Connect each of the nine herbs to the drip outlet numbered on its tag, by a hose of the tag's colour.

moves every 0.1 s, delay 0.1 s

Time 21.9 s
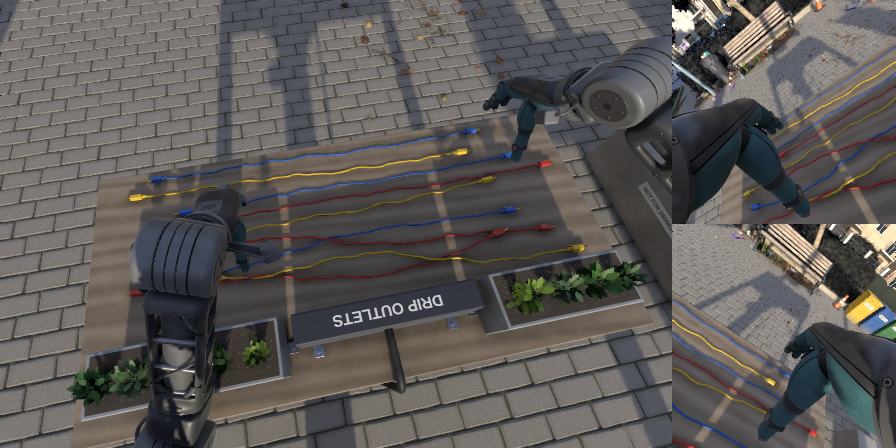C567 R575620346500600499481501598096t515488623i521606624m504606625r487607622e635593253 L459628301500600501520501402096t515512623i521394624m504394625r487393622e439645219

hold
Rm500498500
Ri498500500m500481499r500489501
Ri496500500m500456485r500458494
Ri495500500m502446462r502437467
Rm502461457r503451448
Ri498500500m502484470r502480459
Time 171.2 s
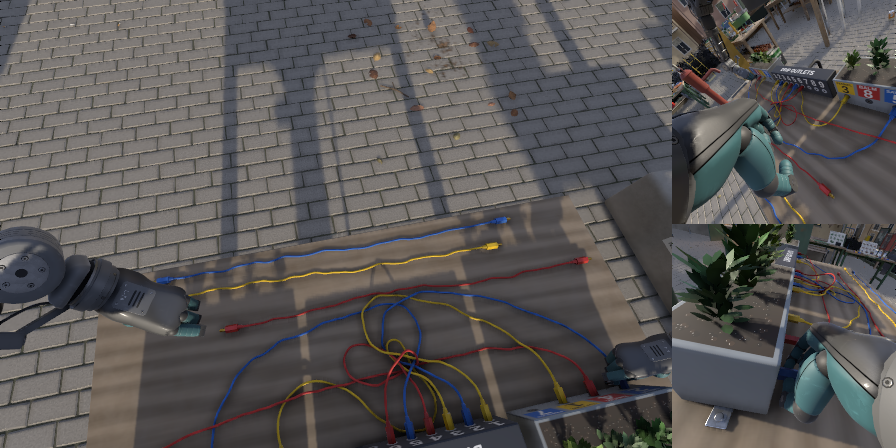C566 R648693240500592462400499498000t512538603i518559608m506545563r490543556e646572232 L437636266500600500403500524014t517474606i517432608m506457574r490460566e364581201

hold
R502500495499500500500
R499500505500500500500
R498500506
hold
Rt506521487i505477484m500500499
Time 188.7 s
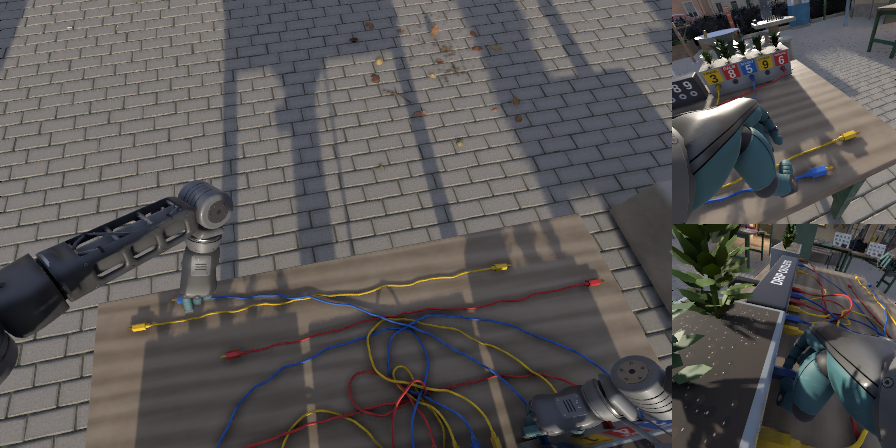C567 R601693216501592461400499496000t514537605i519559608m507545563r489544556e646564230 L421675287461592494486500599014t517474606i517432608m506457574r490460566e394595252

hold
hold
L500500502
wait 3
L498523499500505499500
L496543497500509499500
L497537496500507499500
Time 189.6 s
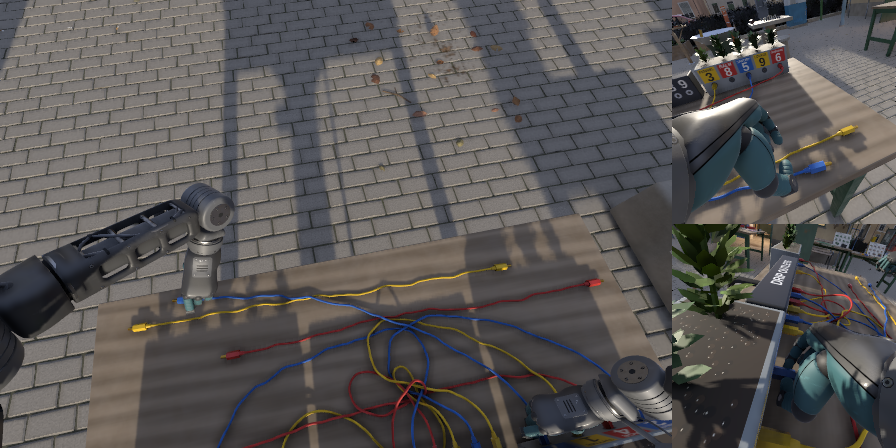C567 R601693216501592461400499496000t514537605i519559608m507545563r489544556e646564230 L421681287461592496490500599014t517474606i517432608m506457574r490460566e394596252

hold
L500500502501501500500
hold
hold
L489508501
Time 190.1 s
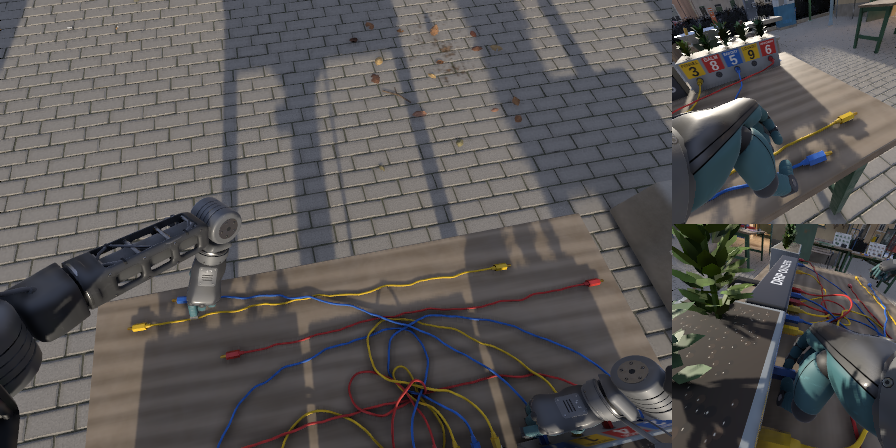C567 R601693216501592461400499496000t514537605i519559608m507545563r489544556e646564230 L420688287461592498495500600014t517474606i517432608m506457574r490460566e397600252

L478516500
L474521498
L480520499
L488518500
L494516501
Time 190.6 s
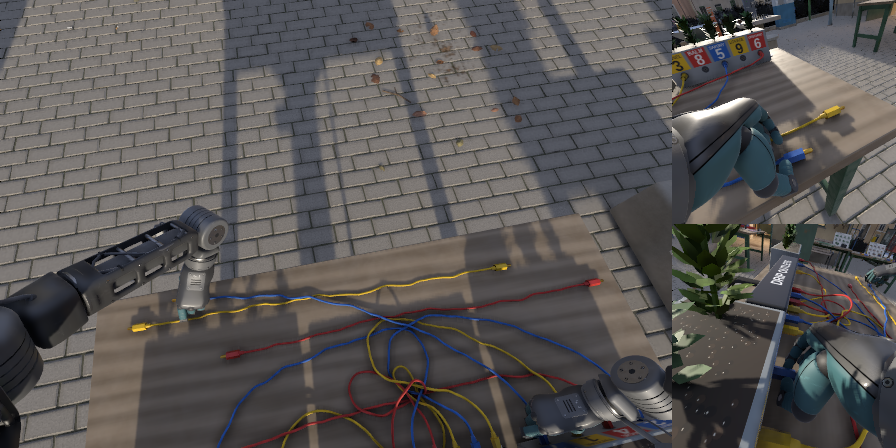C567 R601693216501592461400499496000t514537605i519559608m507545563r489544556e646564230 L411696286461592498495500600014t517474606i517432608m506457574r490460566e396603250

L499513501e506502502
L500508501
L500503502
L500503501t500501501
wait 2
R500500504t502513493i502485492 L499501500t500497501i500505500
R500500503t499500500i500499500 L499499500
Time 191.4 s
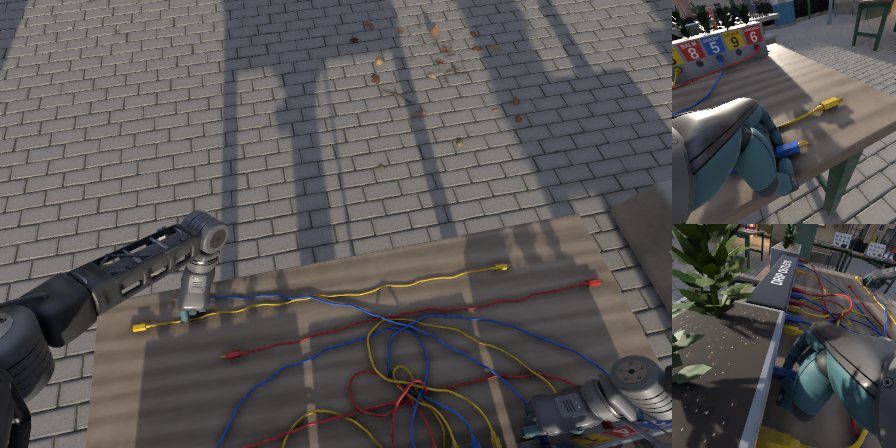C567 R601693216501592461400499496000t514537605i519559608m507545563r489544556e646564230 L410701286461592498495500600013t518472605i517432607m506457574r490460566e398604251

R500500502t500498500i500502500 Li501505500
R501500502t501496500i500504500 L500500500t500497500i501505500
Rt501491501i499508499m500499503r500499502 Lt500498500i501505500
Rt502491502i499507498m500499506r500499505 Lt499502500i500505500
Rt502495501i499504499m500500506r500499505 Lt500499499i500503498
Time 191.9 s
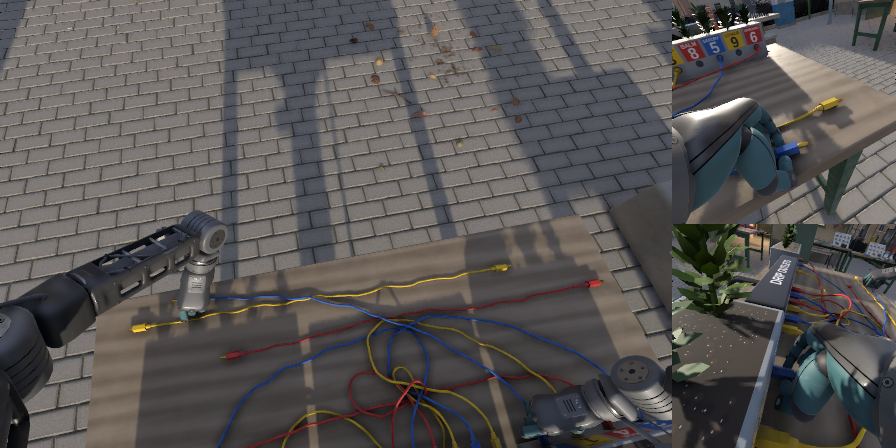C567 R601693217501592462400499496009t515531605i519564609m507545563r489543556e646564230 L410700286461592498495500600005t518469606i518439608m506457574r490460566e398604250

Rm500500506r501499505 Lt501491496i502508495m500500498r500500498
Ri499499500m500499505r501499504 Lt502483492i503513491m501500497r500500497
Rm500499504r500498504 Lt502483492i503514492m501500497r500500497
Rr500499503 Lm500500497r500500497
Lt501489495i501509497m500500497r500500497
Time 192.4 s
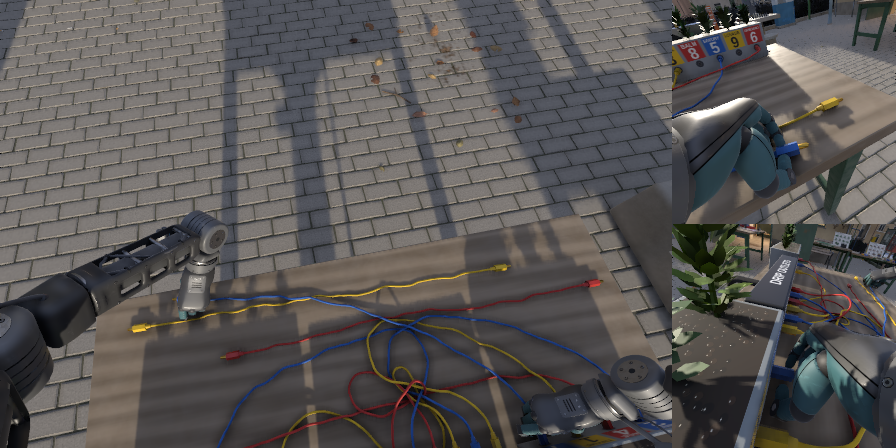C567 R601693217501592461400499496015t517526606i517568607m507543573r490541564e646564230 L410700286461592498495500600002t518467605i519442606m507457571r490460563e398604250

Rr500500501 Lt501493497i501506499m500500497r500500497
L500500499m500500497r500499497
R500500499m500500501 Lm500500497r500499497
L500500499i501507497m500500497
hold
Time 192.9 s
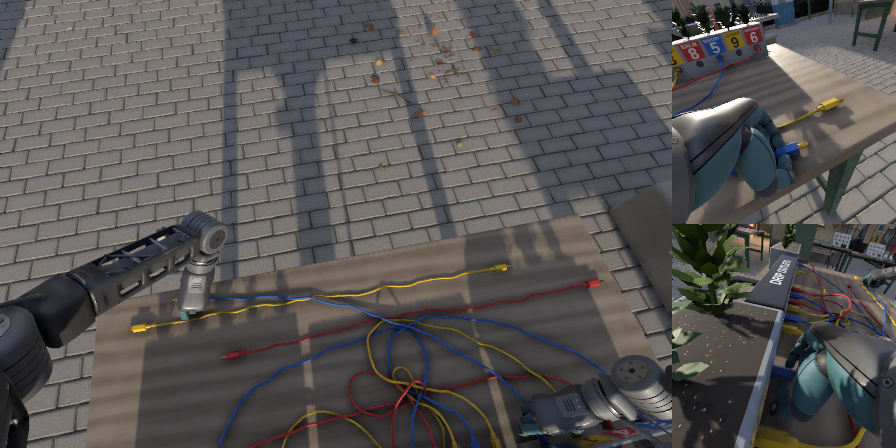C567 R601693217501592462400499496014t517526606i517568607m507543574r490540566e646564230 L410700286461592498495500600002t518467606i518441607m506457566r490459558e398604250

Lm500499498r500499499
R500495502m499500501 L501494499
R500488506 L504483499
R500479512500498500500 L515471494499495500500t501493496m500499499r500499499
R502472519500496500500 L530463485498487499500
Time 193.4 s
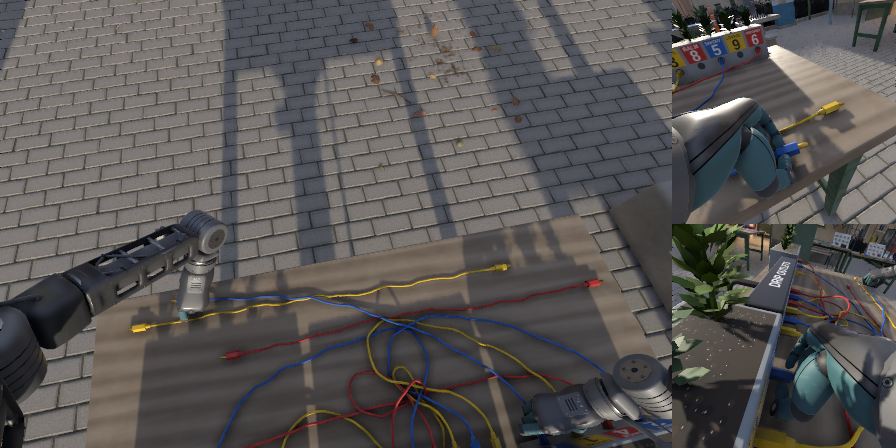C567 R601691218501592461400499496014t517526606i517568607m506543575r490540566e646562229 L411697285461592498495500600003t518467606i518441607m507456563r490458557e396603250

R506472530500490500500 L541460477497481499500t501492495i502508496
R512478542500482500500 L545459473497479499500t501490494i502510495
R516483551500475500500 L547460472497478499500t501488493i502511494e488493492
R518486554500473500500 L548462471496477499500t501486492i502513493e489494492
R519488551500473499500 L550468469496475498500t502485491i503514492e490497491
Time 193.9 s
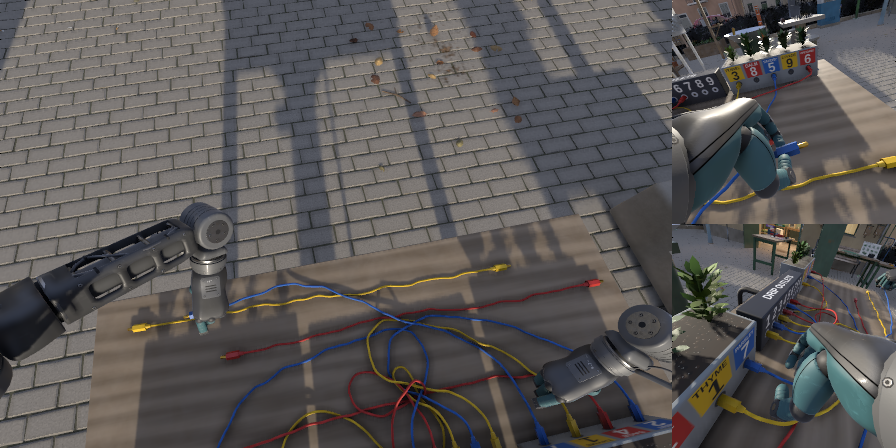C567 R605679235509592463404499473014t517526606i517568607m506543575r490540566e645557229 L430678274465592484465503594003t518466606i519442607m507455563r490457556e389599246

R520491547500473499500 L553476467496474498500t502483490i503515492
R520493543500473499500 L555485465497473497500
R521496540500473499500 L557494464497472497500
R521498538500473499500 L557499463497472497500
R522500536500473499500 L556501464497473496500
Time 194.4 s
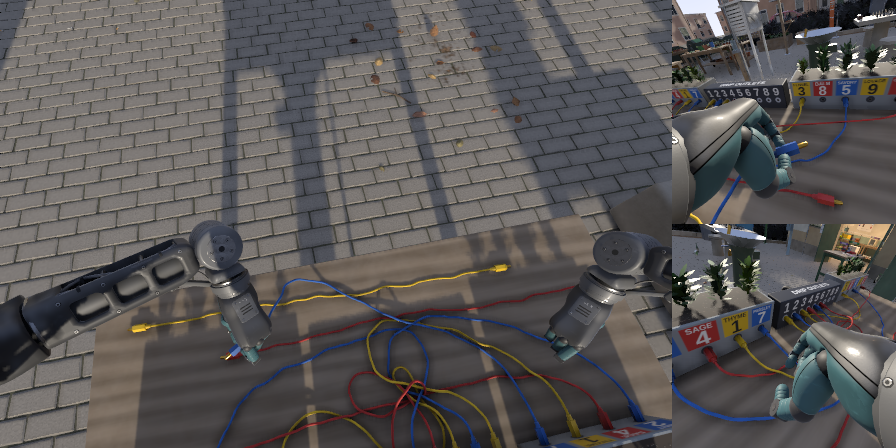C567 R616674259526592472427500432014t517526606i517568607m506543575r490540566e645569235 L458667256480592467428510569002t518466606i518442607m507455563r490457556e385600240

R522501534500473499500 L552503466498474496500
R522504532500472499500 L547507469498476496500e498513485
R523508529500472499500 L542510473499479497500e500512488
R524513526500472500500 L536512477499482497500e501513489
R525518523500473500500 L531513480500485497500
